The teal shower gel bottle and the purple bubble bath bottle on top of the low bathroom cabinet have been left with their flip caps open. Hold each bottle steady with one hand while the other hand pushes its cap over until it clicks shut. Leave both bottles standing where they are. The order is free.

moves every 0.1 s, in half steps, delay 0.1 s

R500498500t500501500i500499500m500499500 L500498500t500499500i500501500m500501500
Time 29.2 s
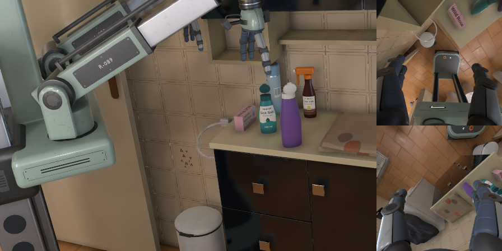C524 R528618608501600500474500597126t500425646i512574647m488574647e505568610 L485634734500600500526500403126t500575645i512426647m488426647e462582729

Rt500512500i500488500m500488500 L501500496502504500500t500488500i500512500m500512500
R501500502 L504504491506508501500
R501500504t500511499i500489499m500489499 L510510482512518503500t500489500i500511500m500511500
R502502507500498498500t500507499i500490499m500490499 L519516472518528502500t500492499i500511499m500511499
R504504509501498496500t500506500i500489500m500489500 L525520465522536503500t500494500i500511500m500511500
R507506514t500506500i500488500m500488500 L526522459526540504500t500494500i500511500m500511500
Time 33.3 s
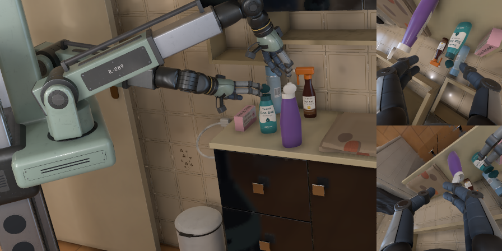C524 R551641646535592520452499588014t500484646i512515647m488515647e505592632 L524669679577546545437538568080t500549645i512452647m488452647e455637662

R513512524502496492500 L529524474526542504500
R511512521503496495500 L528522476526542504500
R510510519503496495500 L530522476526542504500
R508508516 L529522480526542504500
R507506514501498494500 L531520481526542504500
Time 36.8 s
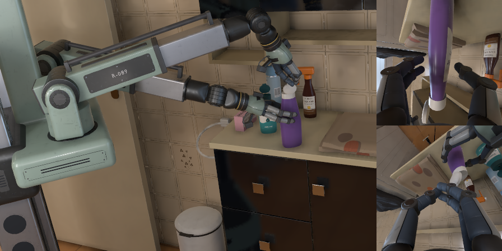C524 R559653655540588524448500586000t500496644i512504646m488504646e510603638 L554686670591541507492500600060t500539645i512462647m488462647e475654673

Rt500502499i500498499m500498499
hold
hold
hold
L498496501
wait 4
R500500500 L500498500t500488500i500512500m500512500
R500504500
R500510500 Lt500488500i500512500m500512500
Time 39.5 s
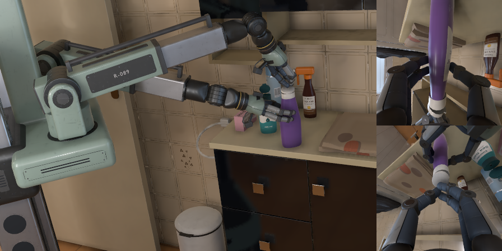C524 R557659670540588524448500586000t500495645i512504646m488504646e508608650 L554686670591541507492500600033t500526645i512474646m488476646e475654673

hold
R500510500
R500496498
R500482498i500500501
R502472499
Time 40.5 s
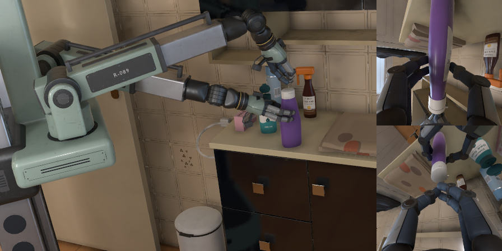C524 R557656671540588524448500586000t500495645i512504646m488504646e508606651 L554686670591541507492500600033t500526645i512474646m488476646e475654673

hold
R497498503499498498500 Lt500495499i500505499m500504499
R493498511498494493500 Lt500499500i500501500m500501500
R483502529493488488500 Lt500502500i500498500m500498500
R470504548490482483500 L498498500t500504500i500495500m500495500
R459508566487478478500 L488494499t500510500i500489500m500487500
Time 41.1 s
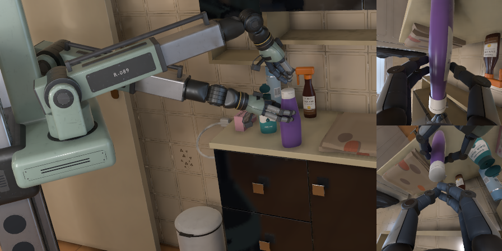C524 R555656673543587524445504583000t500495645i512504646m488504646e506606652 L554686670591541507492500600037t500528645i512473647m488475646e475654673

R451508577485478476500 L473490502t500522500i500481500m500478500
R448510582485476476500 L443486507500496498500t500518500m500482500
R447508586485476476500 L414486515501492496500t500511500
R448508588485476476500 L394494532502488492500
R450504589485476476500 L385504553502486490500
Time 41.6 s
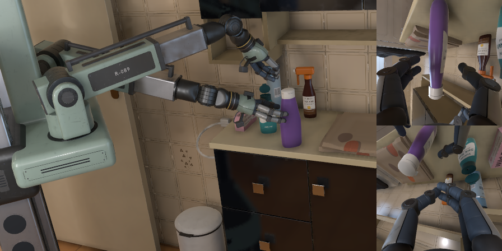C524 R546658689553582523435522572000t500495645i512504646m488504646e492610664 L545684671591539509490500600076t500547645i512454647m488455646e468653673

R454502590485476476500 L394516575503486486500
R457500586485476476500 L406520593501486486500
R463500579487478478500 L430524605501488486500
R469498569488480481500 L448524605501492488500
R477498552491484486500 L469520585502494490500
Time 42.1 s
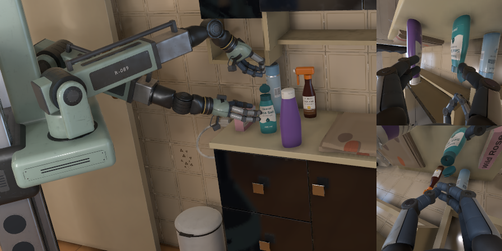C524 R537659706562575524429540558000t500495645i512504646m488504646e479615677 L525687688593531518481500598077t500547645i512454647m488454646e447657682

R485498536494488490500 L483516562
R491498519498494493500 L494508535
hold
hold
hold
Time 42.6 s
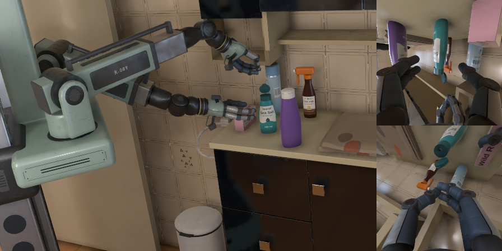C524 R535658712565572525428547552000t500495645i512504646m488504646e475616682 L522689698594528520479500598077t500547645i512454647m488454646e443661690

hold
R504502501 L510502502t500495500i500505500m500505500
R508506502 L519504505
R513512505 L535510508t500495500i500505500m500505500
R517518506 L545512511t500495500i500505500m500505500
R519520507 L553514513t500495500i500505500m500505500
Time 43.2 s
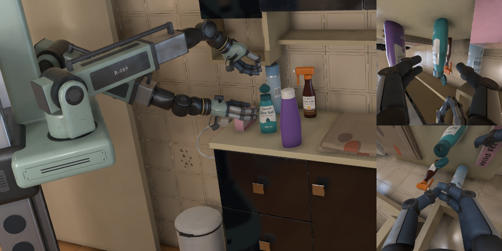C524 R536660712565572525428546552000t500495645i512504646m488504646e476617683 L526691699594528520479500598067t500543645i512458647m488459646e445662691

R521522507 L554514513i500503500m500503500
R519520507 L553514511t500498500i500503500m500502500
R517518506 L549514510t500496500i500504500m500503500
R513512505 L539510507t500499500i500501500m500501500
R510508502 L527506506t500501500
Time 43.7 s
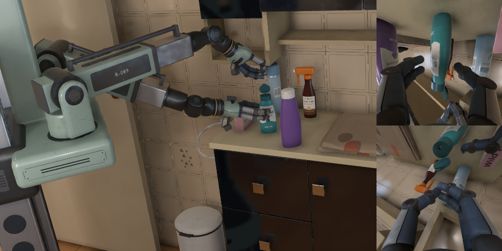C524 R540664714565572525428546552000t500495645i512504646m488504646e479621684 L536694701594528520479500598057t500537645i512463647m488463646e456666692

L516502504t500502500
hold
hold
hold
R500500500 Lt500494500i500506500m500506500
R500504500 Lt500488500i500512500m500512500
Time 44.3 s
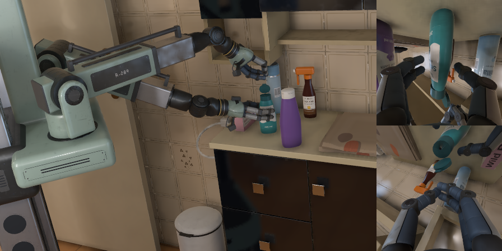C524 R541665714565572525428546552000t500495645i512504646m488504646e481622684 L539694702594528520479500598058t500538645i512463647m488463646e459667693

R500510500 L499500498t500488500i500512500m500512500
R500516500 Lt500489500i500512500m500511500
R500522500 Lt500496499i500503499m500503499
R499526496 L500498500t500494498i500505498m500504499
R499522485 Lt500490496i500507497m500506498
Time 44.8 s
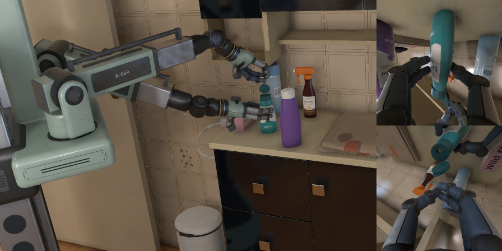C524 R541668714565572525428547552000t500495645i512504646m488504646e481623684 L539695702594528520479500598034t500526645i512474647m488476646e459667693

R498514473 Li500508498
R496506464 Lt500489497i500510498m500507498
R495502460
R496500458 Lm500507498
R496500458
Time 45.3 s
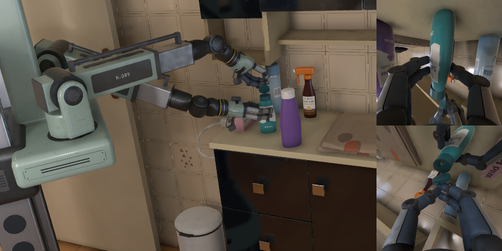C524 R541671708565572525428546552000t500495645i512504646m488504646e480626680 L539695702594528520479500598031t500524644i512475646m488477646e459667693

R498508467 Lm500508498
R497514477
R499520487
R499520494
R500514498
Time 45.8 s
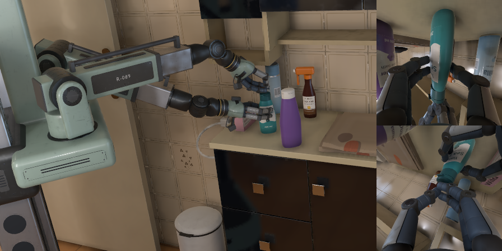C524 R540673703565572525428547552000t500495645i512503645m488504646e479628675 L539695702594528520479500598031t500524645i512475646m488477646e459667693

R500508500
R502494500t500503499
R502478500
R502470499t500503499i500502501
R500468500t500502499
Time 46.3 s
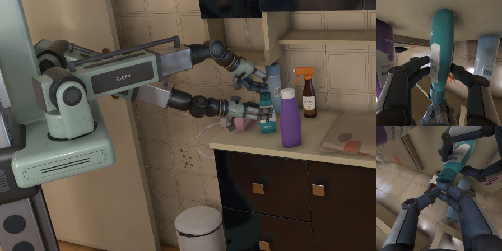C524 R540672703565572525428546552000t500495645i512503646m488504646e479628675 L539695702594528520479500598031t500524645i512475647m488477646e459667693

R500478500
hold
R500494500t500502499i500498499
hold
hold
R496488499t500499500i500502501m500501500 Lt500495499i500505499m500504499
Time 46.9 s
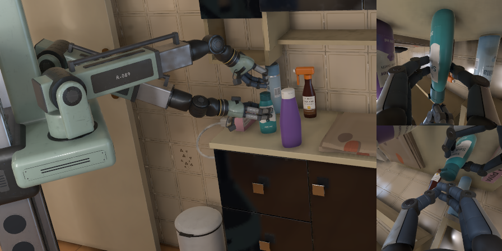C524 R540669702565572525428546552000t500495645i512503646m488504646e479624675 L539695702594528520479500598031t500524645i512475647m488477646e459667693

R492476498t500487502i500514502m500513502 Lt500501500i500501500m500501500
R483456494t500478501i500522501m500521501 Lt500502500i500498500m500498500
R472438487t500474500i500525500m500525500 L498498500t500504500i500496500m500495500
R465422483t500478499i500521499m500520499 L486494497t500510500i500489500m500488500
R459416482i500515499m500515499 L471488491t500524500i500478500m500477500
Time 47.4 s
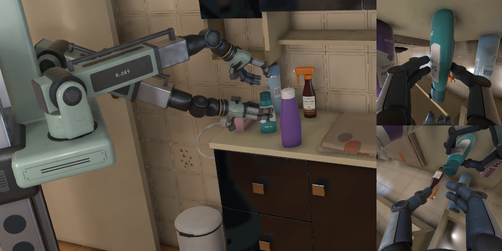C524 R537662701565572525428546552034t500473646i512524647m488524647e477620674 L539695702594528520479500598037t500527645i512472647m488474646e459667693

R459412484i500508500 L446476475t500521500i500481500
R461412484 L425464460t500514500m500486500
R464418487 L413456442
R468428488i500501500 L415456434
R475446492 L430464442
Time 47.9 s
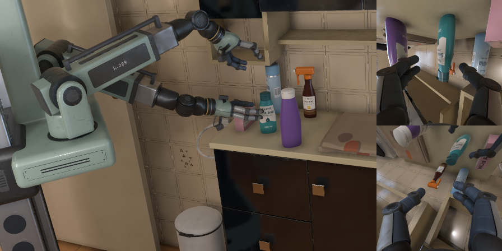C524 R529645698565572525428546552055t500463645i512535647m488536646e469607670 L527689695594528520479500598079t500549645i512453647m488453646e449662689

R484462496 L451476457m500499500
R492478498 L473486475
L488492489
R498496500
hold
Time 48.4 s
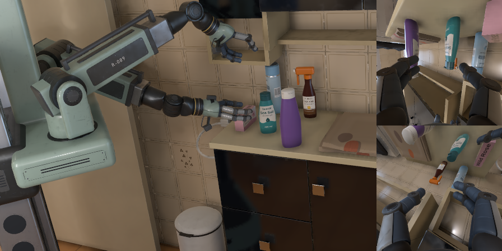C524 R527638697565572525428546552056t500463645i512536647m488536646e466601669 L518685688594528520479500598080t500549645i512452647m488452646e439658682

hold
hold
hold
hold
hold
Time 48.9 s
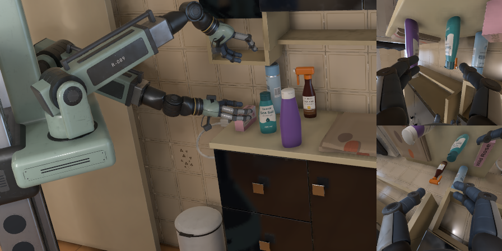C524 R526638697565572525428546552056t500463645i512536647m488536646e466601669 L518685688594528520479500598080t500549645i512452647m488452646e439657682

hold
hold
hold
hold
hold
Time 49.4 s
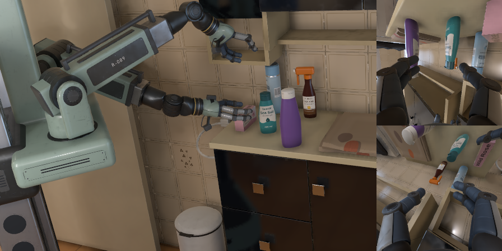C524 R526638697565572525428546552056t500463645i512536647m488536646e466601669 L518685688594528520479500598080t500549645i512452647m488452646e439657682

done
